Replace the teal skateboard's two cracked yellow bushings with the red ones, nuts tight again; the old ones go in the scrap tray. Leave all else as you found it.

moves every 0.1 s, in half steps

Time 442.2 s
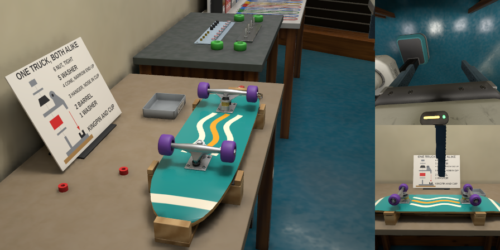C525 R623585545500600499524501597110e631493458

hold
B502500496
B506500487
B513500472
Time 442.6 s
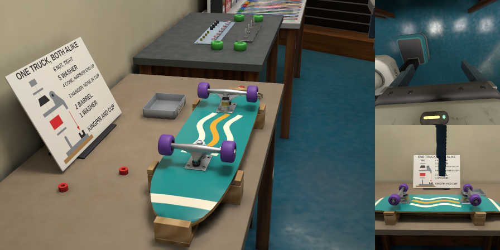C525 R623584546500600499524501597110e630493459

R499500501 B520499454
B526499436
R501500501 B530499421
B535497407
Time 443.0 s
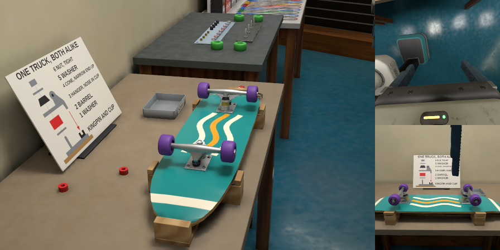C525 R626584550500600499534501594110e624493463

B539496395
R499502504 B540497390
B538498385
R506496492 B540494385
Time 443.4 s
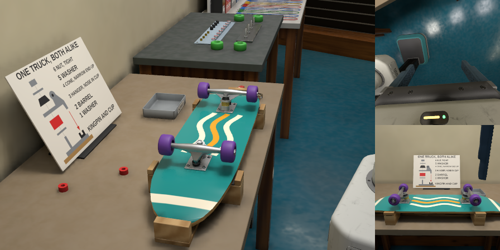C525 R639584557500600500556500583110e617493472

R500502503500502500500 B539492391
B534496405
B528497415
B525493436
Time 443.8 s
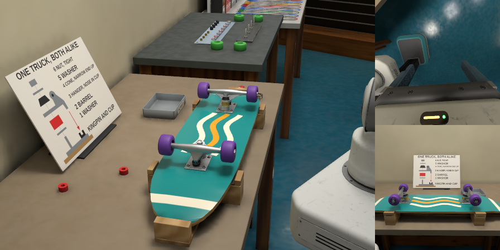C525 R653584559500600500574500568110e612493482

R500508517 B517494455
R499502501500498500500 B509496471
hold
R497500503 B500493496
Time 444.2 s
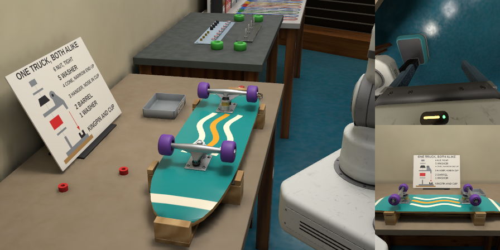C525 R657584560500600500577500564110e611493485

B500493496
R499498499 B502493494
B503493491
B505493489
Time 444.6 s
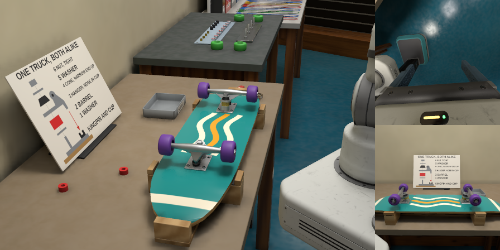C525 R657585560500600499578500563110e611493486

B506493488
B507493487
B508493487
B508493487
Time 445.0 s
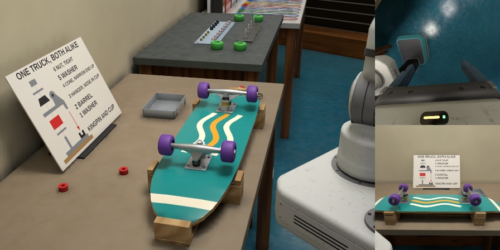C525 R660585560500600500580500560110e611493487

B509493486
B509493485
B510493484
B510494484
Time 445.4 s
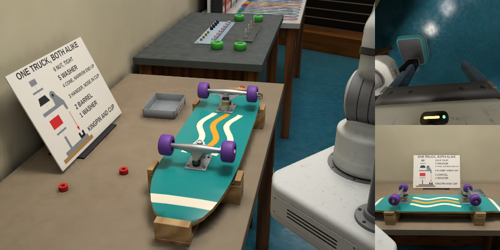C525 R663585560500600499583500556110e611493490

B510494483
B510494482
B511494481
R501500499 B511494480
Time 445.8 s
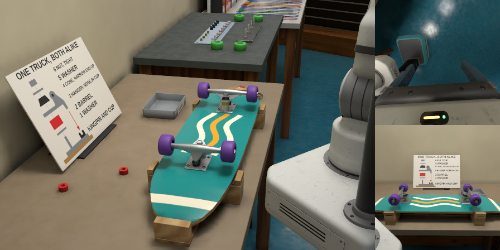C525 R666584560500600500585500552110e610493492

B511494481
B510494480
B510494480
B510494481
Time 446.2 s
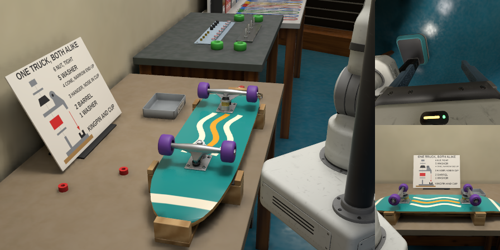C525 R668585560500600500588500548110e610493495

B510494481
B509494482
R499500501 B509494484
B508494484
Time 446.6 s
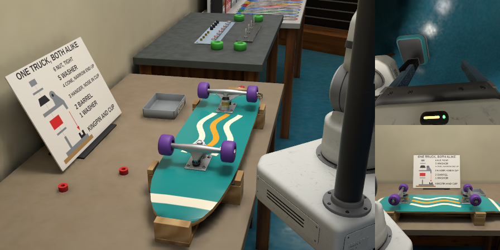C525 R672585560500600500590500543110e609493498

R500500500 B508494485
B507494487
B506494488
B505494489
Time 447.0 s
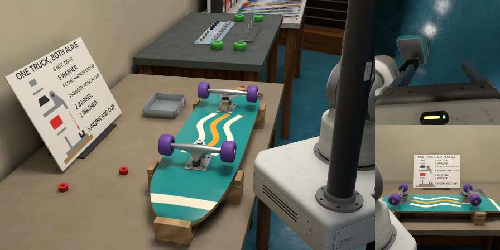C525 R674585560500600500592500540110e609493501

B504494489
B504494491
B503494492
B502494494
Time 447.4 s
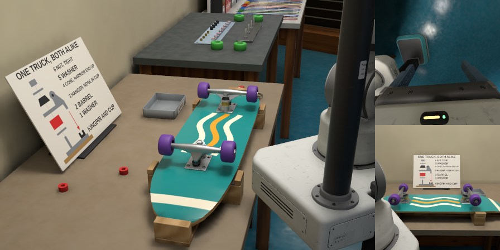C525 R675585560500600500593500538110e609493502

B501494495
hold
hold
hold
B499500502
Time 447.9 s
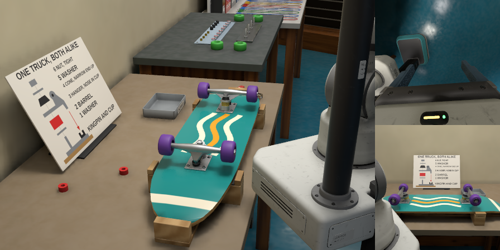C525 R675585560500600500593500538110e609493502

B495497512
B492496520
hold
hold
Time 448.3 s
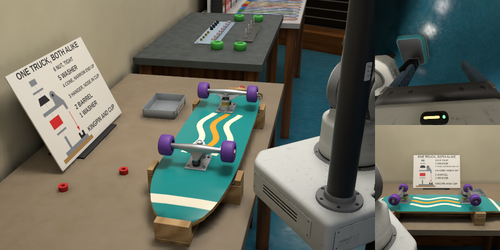C525 R674584560500600500592500540110e609493501

hold
hold
hold
hold
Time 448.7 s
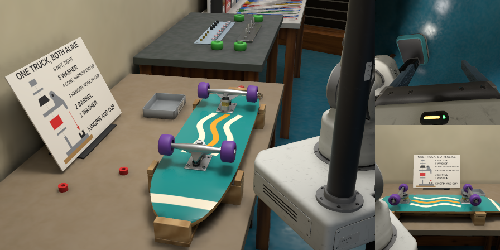C525 R674585560500600500592500540110e609493501

hold
hold
hold
B500500500
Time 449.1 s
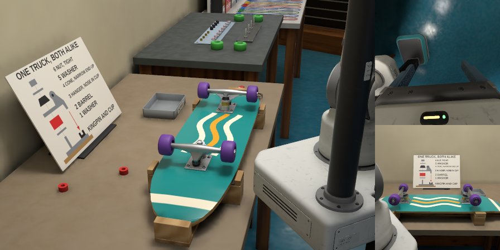C525 R674585561500600500592500540110e609493501

hold
hold
hold
hold
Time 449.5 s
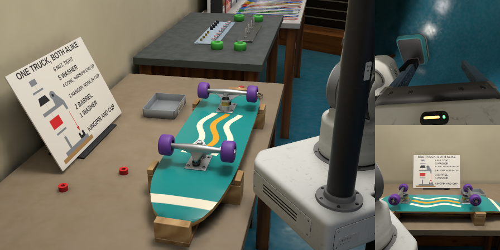C525 R673585561500600500592500540110e609493501

R456494512497508500460
R409490524494516500460
R375492532492520500460
R369498535492522500460
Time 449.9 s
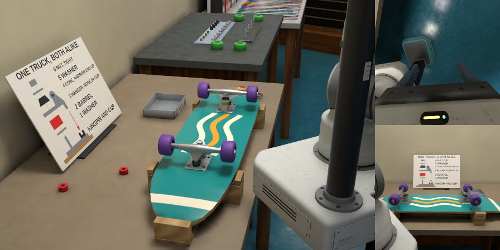C525 R655583565500600495595501530084e603492499

R371502536492524500460
R365502536490524501460
R364502535490524501460
R365502536490522501460
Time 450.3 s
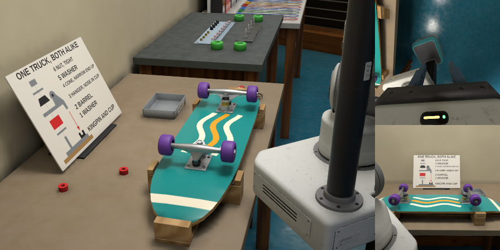C525 R629584573500599489599501514048e598491498

R365500536491524503500
R364500538491524503500
R364502538491524503500
R365502536490524501500
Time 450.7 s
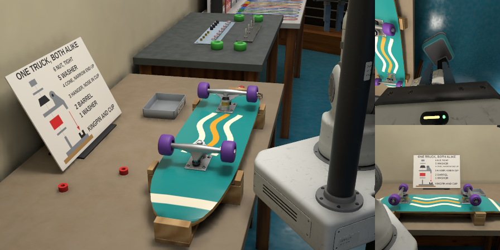C525 R602584580498598483600502497021e595492502

R365502536490524501500
R365502536490522501500
R364512538491522503500
R367522538493520501500
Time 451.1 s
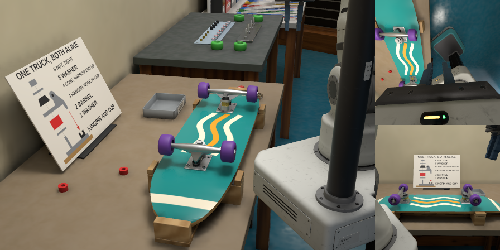C525 R574585587495597477598500482021e590494513

R372544535496516501500
R382562534496510501500
R392582533497506503500
R399592531
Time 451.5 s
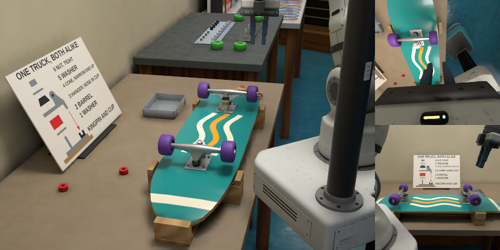C525 R551599594494597474597499475021e581500527

R405600528
R408600528
R412596527
R422584526
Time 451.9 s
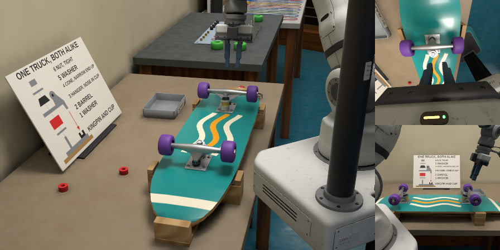C525 R533618599494596474597500475021e570510540

R450552515
hold
hold
R503500500
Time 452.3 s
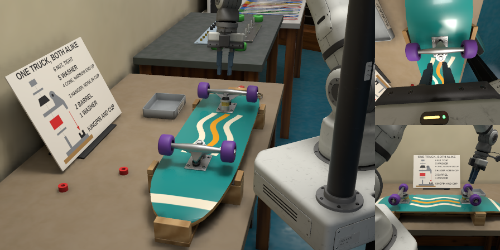C525 R529622600494597475597500475021e566514544

hold
hold
R502518490497524494500
R502538482497548489500
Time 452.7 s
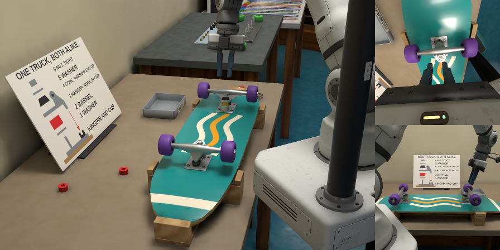C525 R529623600493597475595499470021e566514544

R503554475496562484500
R502552473496562484500
R502546476496550487500
R500538483497534491500
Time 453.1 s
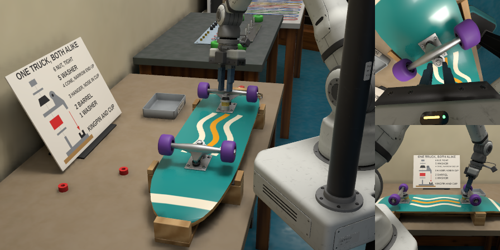C525 R530634595493597475575488435021e564516546

R500522492499518496500
R500508497500506500500
hold
hold
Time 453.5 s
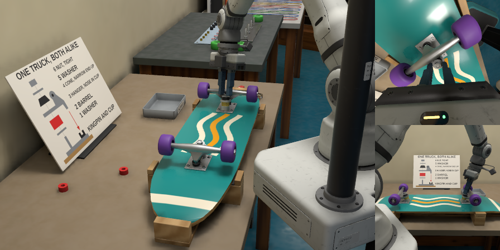C525 R530637594493597475570487429021e564516546

hold
R500500500
R501504499
R501506499
R500506497
R499506499
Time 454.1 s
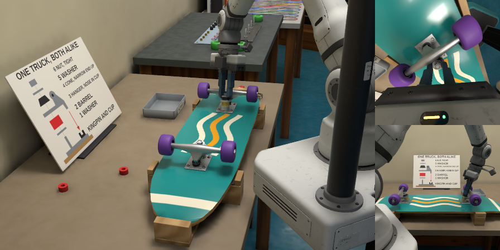C525 R530638594493597475570487430021e564517547

R500500500
hold
hold
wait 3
R499500499500500500478
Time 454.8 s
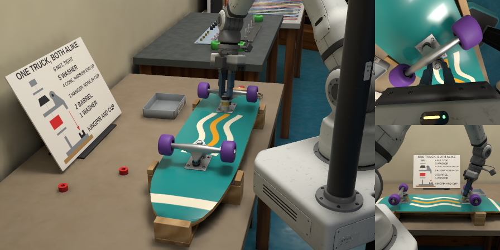C525 R530638594493597475570487430021e564517547

R500500497501494501500
R500500497503462509500
R500502497505428517500
R500502497507408524500
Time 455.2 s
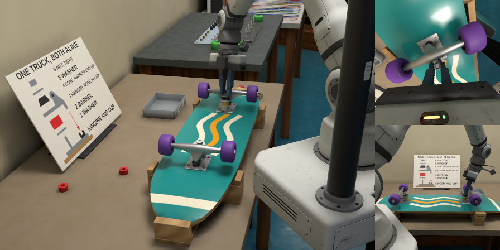C525 R530637593493597475585493449013e563516546

R501502499508404526500
R501502499507404524500
R501502499508410523500
R501502499505440514500
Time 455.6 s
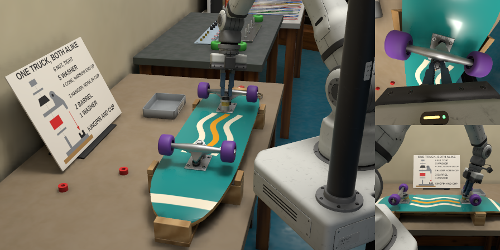C525 R530637593493597475599510511013e564516546

R501502499503474506510
R500502497500494500505
R500502497500500500500
hold
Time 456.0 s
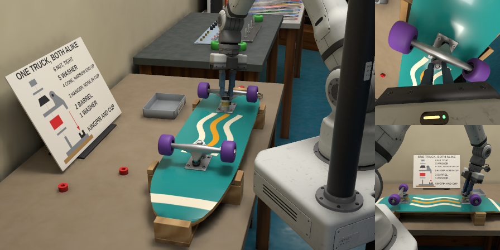C525 R530637593493597475596513523018e564516546

R501500499500506500500
R500490497497532491500
R499482496495564483500
R496482499493588479500
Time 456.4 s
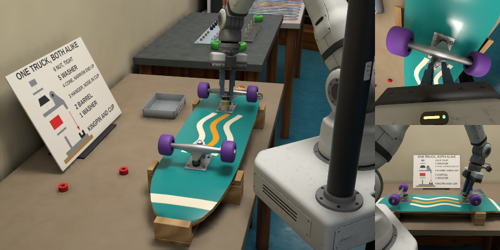C525 R530636593493597475599509509018e564515545

R494492500493598476500
R494498503492602474500
R494502503492596477500
R499508501495564486500
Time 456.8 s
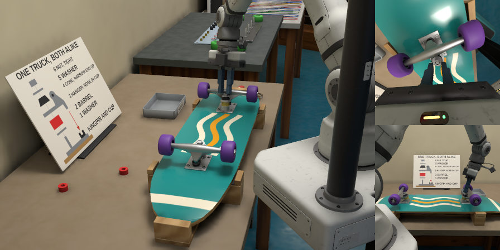C525 R529635593493597475578490438018e564515545

R501514499499528493482
R501512499
hold
hold
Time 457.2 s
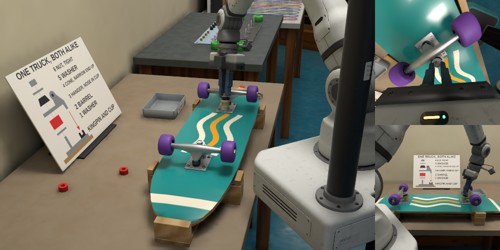C525 R529637593493597476569487429013e563516546

R500502500500492503500
R501502499503456511500
R504502499507418521500
R506502497508396526500
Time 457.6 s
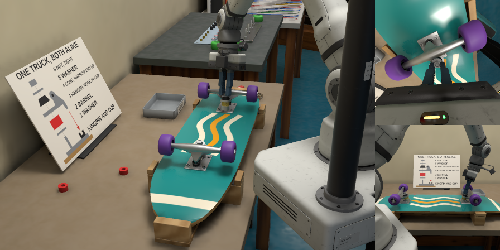C525 R529637593493597475587494451013e564516546

R504502499510390527500
R506502500510388527500
R506504500510390527500
R504504501510390527500
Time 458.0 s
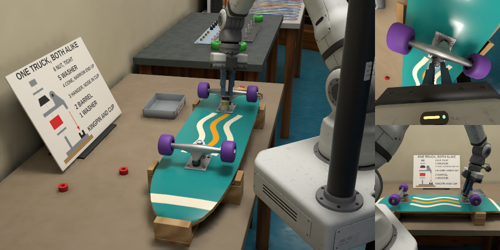C525 R530637592493597475598511515013e564516546

R504504501508396526500
R501504501505432517500
R500502500504472507510
R500502500501494501505
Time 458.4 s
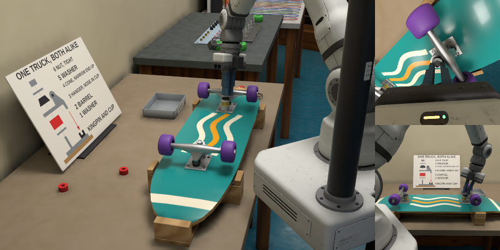C525 R531637593493597475572523566013e564516546

hold
hold
R501500501501506499500
R500492500499532493500
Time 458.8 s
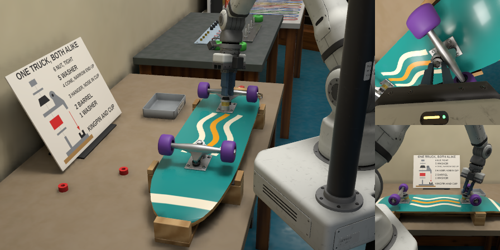C525 R531637593493597475571523566017e564516546

R501484499496562484500
R499486499493584479500
R496492499492594477500
R493498498492598474500
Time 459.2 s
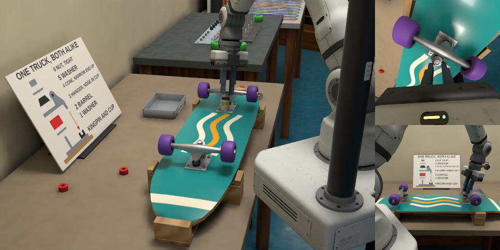C525 R531635593493597475595514528018e565515545

R494500500492600474500
R494500500492600474500
R494500503492600477500
R494500503493598476500
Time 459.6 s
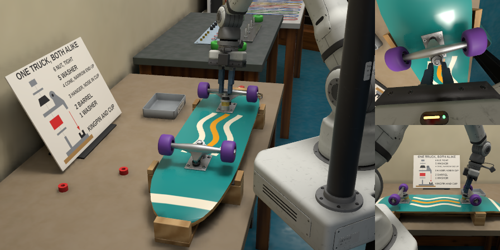C525 R530635593493597475591496460018e564515545

R496500504493598476500
R496500504492598474500
R497502506492594477500
R500510503495562486500
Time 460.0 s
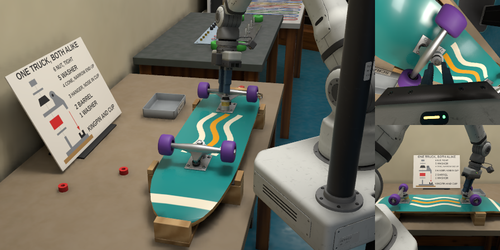C525 R529635594493597475536479409018e563516546

R501514499499526493482
R503512497
hold
hold
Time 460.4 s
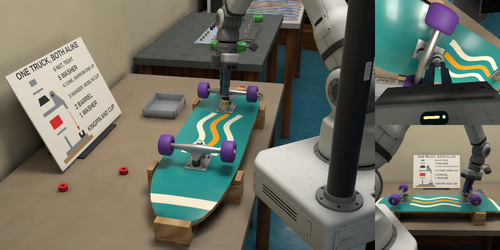C525 R529637594493597475524478406013e563516546

R501504499500492503500
R503504497504454513500
R503504494507412521500
R504504496508388528500
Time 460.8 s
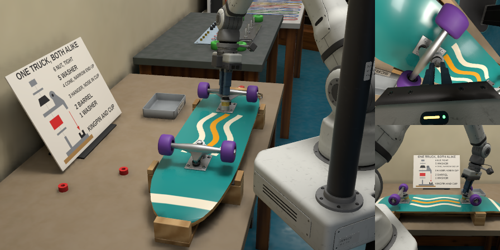C525 R529636593493597475552483416013e563516546

R504504496510382530500
R506504497510382530500
R506504497511382528500
R506504500511382528500
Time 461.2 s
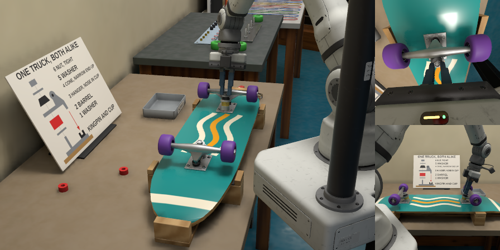C525 R530636593493596475596500470013e564516546

R506504500511382528500
R506506503510382530500
R504506501510390527500
R501506501507428518500
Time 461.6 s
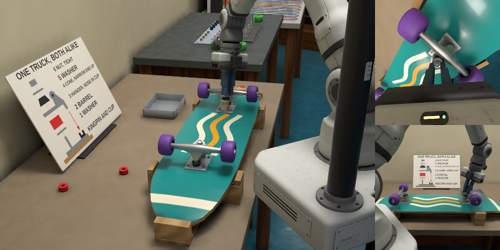C525 R531636593492596475580521556013e565516546

R500504500504468507510
R500504500501492501505
hold
hold
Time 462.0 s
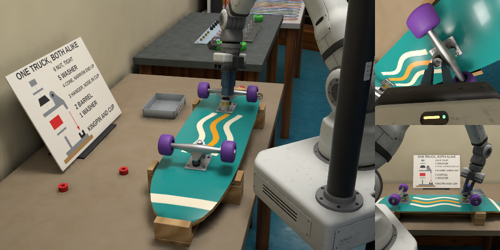C525 R531637593493597475571523566017e564516546

R499500501501504499500
R500492500499532493500
R499484499496562484500
R499484499493584479500
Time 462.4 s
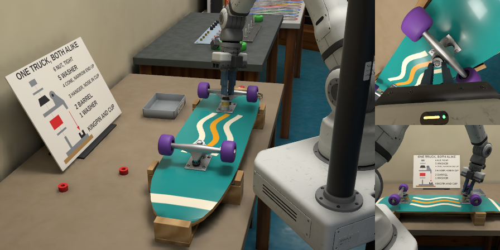C525 R531635593493597475585519550018e565515545

R496494499492594477500
R493500498490598476500
R493500498492600474500
R494498500492600474500
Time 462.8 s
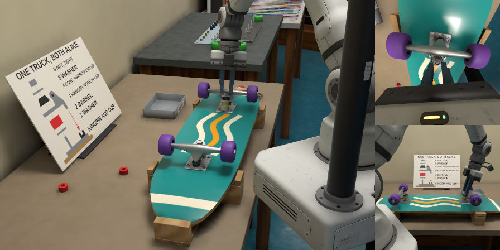C525 R530635593493597475600506494018e564515545

R494500503493600476500
R496500504492598477500
R496500504493598476500
R496500504492600474500
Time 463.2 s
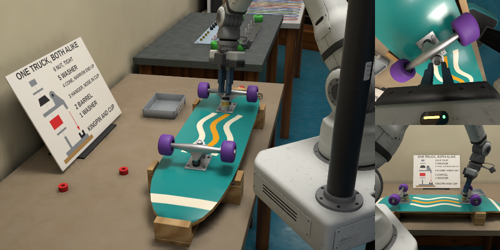C525 R529635593493597475565486426018e564515545

R497502506492594477500
R500510503495560486500
R501516499499524493500
hold
